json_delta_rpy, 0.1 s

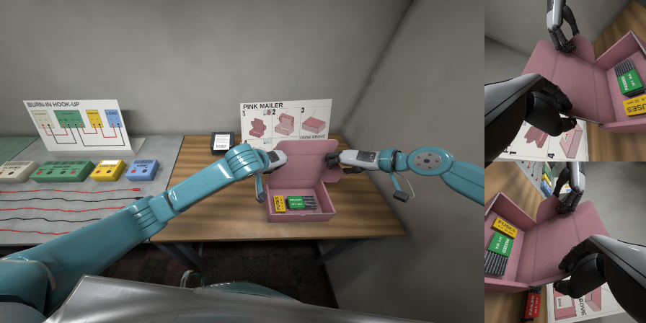R 500 -279 1065, 39 6 -92, 37 90 22, 23, tips 14 30 123, 21 64 124, 5 71 125. L 473 -54 1066, 39 3 -92, -58 79 -22, 17, tips 14 -32 123, 21 -61 124, 5 -66 125. Base. Head 6 48. Camera 108 8 1500, 66 7 -74, 11 -99 0

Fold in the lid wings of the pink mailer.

{"right": {"position": {"x": -0.6, "y": 2.0, "z": 0.3}, "rotation": {"roll": 1.8, "pitch": 0.6, "yaw": -4.0}, "grip": 0.15, "thumb": {"thumb_x": -0.1, "thumb_y": 1.8, "thumb_z": 0.1}}, "left": {"position": {"x": -0.8, "y": -3.0, "z": 0.4}, "rotation": {"roll": -1.7, "pitch": -0.1, "yaw": 3.5}, "grip": 0.15, "thumb": {"thumb_x": -1.3, "thumb_y": 0.6, "thumb_z": 0.4}, "index": {"index_x": 0.0, "index_y": 0.8, "index_z": -1.2}, "middle": {"middle_x": 0.1, "middle_y": -0.4, "middle_z": 1.0}}}
